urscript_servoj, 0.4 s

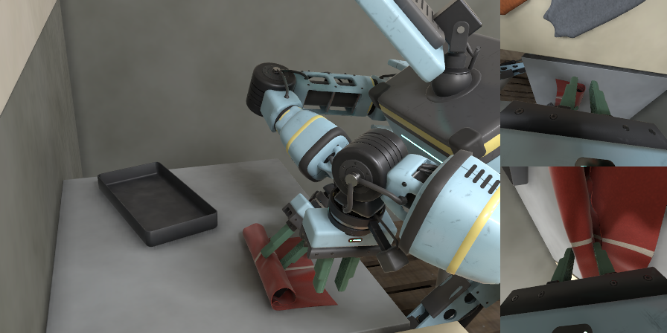R joints 132 7 -110 122 45 -92 33, 475 14 857, 75 1 -66, -66 3 -75, 36. L joints 129 63 -76 112 106 -92 -40, 475 271 980, 7 -26 -96, 100 -3 8, 22. Torso joints 327. Base. Camera 745 863 1435, -23 -89 -40, -97 25 0
servoj([2.3095, 0.1143, -1.9203, 2.1259, 0.7859, -1.6032, 0.5797]) # right
rq_move(173) # right
servoj([2.2487, 1.0962, -1.3328, 1.9570, 1.8571, -1.6113, -0.7015]) # left
rq_move(204) # left
set_torso([0.327])
set_base([0.000, 0.000, 0.0000])

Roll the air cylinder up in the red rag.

servoj([2.2945, 0.0506, -2.0087, 2.1435, 0.6535, -1.6867, 0.6838]) # right
rq_move(199) # right
servoj([2.2306, 1.0953, -1.3220, 1.9562, 1.8496, -1.6118, -0.7030]) # left
set_torso([0.329])
